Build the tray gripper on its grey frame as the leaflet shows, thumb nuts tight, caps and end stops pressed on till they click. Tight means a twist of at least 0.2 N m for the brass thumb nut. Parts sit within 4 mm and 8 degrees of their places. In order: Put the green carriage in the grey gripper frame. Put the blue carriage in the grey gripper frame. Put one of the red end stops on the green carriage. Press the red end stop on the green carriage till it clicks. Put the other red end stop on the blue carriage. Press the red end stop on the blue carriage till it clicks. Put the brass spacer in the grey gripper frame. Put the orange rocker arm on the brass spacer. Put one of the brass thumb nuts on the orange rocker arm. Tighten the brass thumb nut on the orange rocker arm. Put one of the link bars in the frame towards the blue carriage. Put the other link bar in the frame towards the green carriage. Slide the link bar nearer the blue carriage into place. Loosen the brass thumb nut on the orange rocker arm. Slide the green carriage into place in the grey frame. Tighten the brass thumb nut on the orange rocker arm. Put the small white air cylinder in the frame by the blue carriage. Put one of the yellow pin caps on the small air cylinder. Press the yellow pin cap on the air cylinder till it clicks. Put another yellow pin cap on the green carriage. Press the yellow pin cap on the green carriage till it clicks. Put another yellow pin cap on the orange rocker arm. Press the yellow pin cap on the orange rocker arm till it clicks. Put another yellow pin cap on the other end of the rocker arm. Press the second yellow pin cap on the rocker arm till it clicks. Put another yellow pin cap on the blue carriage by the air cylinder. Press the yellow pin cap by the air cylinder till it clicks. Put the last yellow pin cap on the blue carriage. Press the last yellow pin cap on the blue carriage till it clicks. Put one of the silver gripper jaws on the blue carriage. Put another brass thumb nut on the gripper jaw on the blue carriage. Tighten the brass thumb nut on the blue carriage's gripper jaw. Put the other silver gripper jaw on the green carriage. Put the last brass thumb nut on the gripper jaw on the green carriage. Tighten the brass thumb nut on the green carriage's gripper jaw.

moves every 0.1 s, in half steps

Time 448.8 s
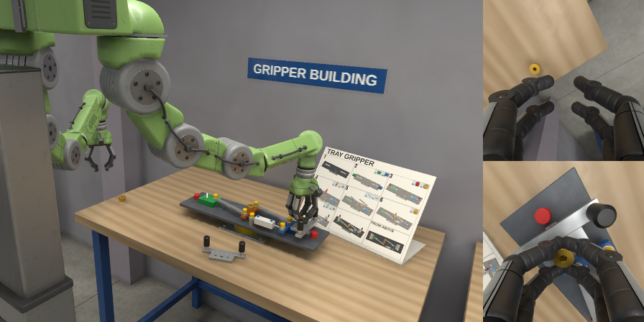C519 R554642540500600500406500465000t519494646i518505646m482506646r482495646e494577490 L367628604500600500408500460023t519519646i518481646m482481646r482518646e364593532

R499498498500608500500
R499498498500610500500
R499498498500608500500
R499498498500608500500
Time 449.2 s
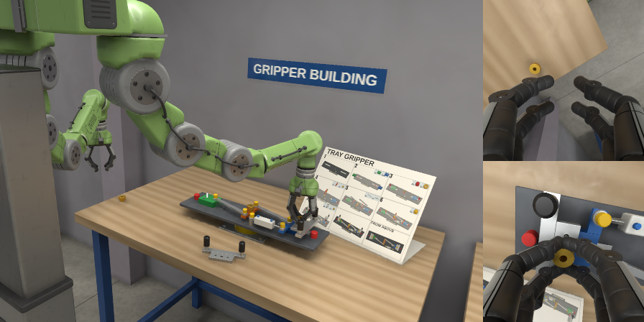C519 R554642540500600500410500543000t519494646i518505646m482506646r482495646e494578490 L367628604500600500408500460023t519519646i518481646m482481646r482518646e364593531

R499496498500608500500
R499498498500608500500
R499498498500608500500
R498496496500608500500
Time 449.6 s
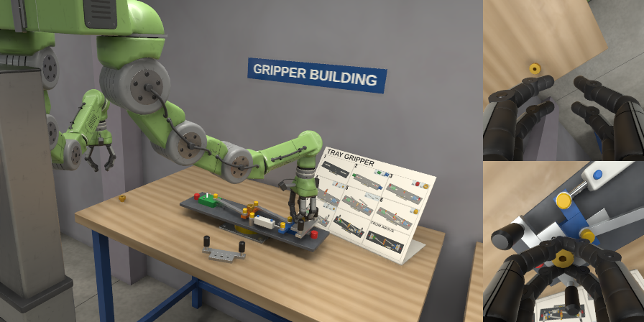C519 R554642540500600500469500595000t519497646i518503645m482506646r482495646e494579490 L367628604500600500408500460023t519519646i518481646m482481646r482518646e364593532

R498496496500608500500
R498498496500610500500
R498498496500610500500
R498496496500608500500
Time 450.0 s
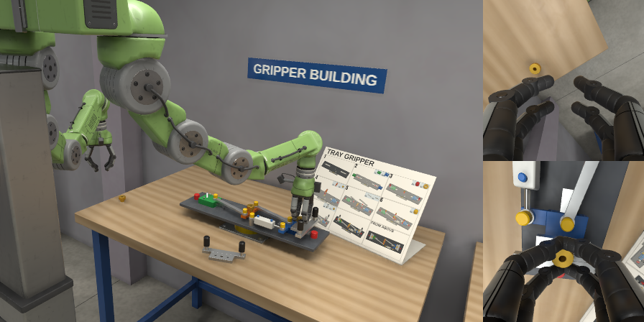C519 R554642540500600500548500588000t519496646i518503645m482506646r482495646e494580490 L367628604500600500408500460023t519519646i518481646m482481646r482518646e364593531

R497498499500608500500
R497498499502608499500
R497498497502602499500
R497498497500564500500
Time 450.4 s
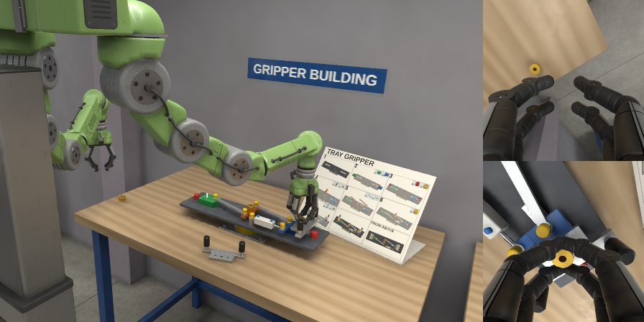C519 R554642540500600500596500528000t519496646i518502645m482506646r482495646e494581490 L367628604500600500408500460023t519519646i518481646m482481646r482518646e364593531

R497496499500522500500
Rt499510495i500485493m500484492r500516492
Rt499508496i500488494m500487494r500513494
hold
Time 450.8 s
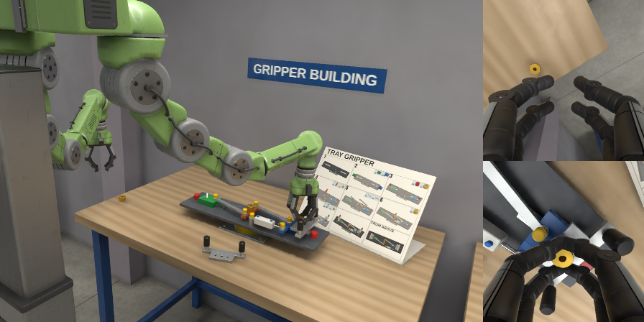C519 R554642540500600500598500518000t519496646i518503646m482506646r482495646e494581490 L367628604500600500408500460023t519519646i518481646m482481646r482518646e364593531

Rt499503498i500494496m500492496r500507496
Rt499494500i500505499m500503499r500497499
Rt499488501i500513501m500510500r500489500
Rt499487502i500515502m500510501r500488501
